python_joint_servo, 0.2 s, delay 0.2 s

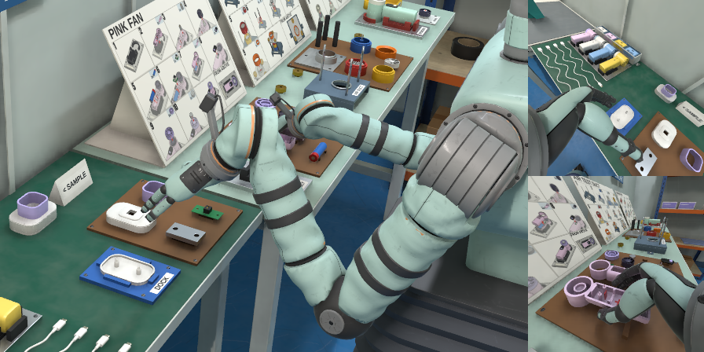R joints 14 21 -11 101 3 -96 150, 523 -353 29, 68 1 -73, 1 -100 0, 46, tips 13 10 105, 18 69 106, 4 68 105. L joints 25 0 -1 128 45 -138 147, 486 177 175, 51 -56 -66, -36 -83 43, 81, tips 13 10 103, 18 -89 104, 3 -90 105. Torso joints 271. Base. Camera -34 1239 897, 29 -82 -50, -92 -38 10
right.servo_j([0.245, 0.366, -0.191, 1.768, 0.049, -1.667, 2.621])
right.gripper.move(0.046)
right.move_thumb(0.013, 0.010, 0.105)
right.move_index(0.018, 0.069, 0.106)
right.move_middle(0.004, 0.068, 0.105)
left.servo_j([0.435, 0.003, -0.026, 2.226, 0.787, -2.414, 2.570])
left.gripper.move(0.081)
left.move_thumb(0.013, 0.010, 0.103)
left.move_index(0.018, -0.089, 0.104)
left.move_middle(0.003, -0.090, 0.105)
torso.move(0.271)
base.move(0.000, 0.000, 0.000)

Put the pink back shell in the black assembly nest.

right.gripper.move(0.033)
right.move_thumb(0.013, 0.016, 0.105)
right.move_index(0.018, 0.061, 0.106)
right.move_middle(0.004, 0.060, 0.105)
